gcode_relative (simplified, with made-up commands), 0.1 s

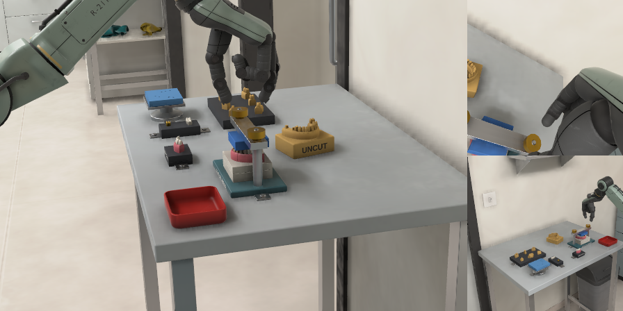R 730 -21 166, -1 1 -100, 92 -39 -1, 25, tips 20 26 149, 20 86 150, 8 52 90, -13 48 80. Camera 297 -1141 495, 32 88 -34, 93 -36 -4

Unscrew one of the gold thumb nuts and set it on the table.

G91 G1 X3.3 Y-6.1 Z-2.0 A-0.2 B-0.4 C-0.2 S25.0
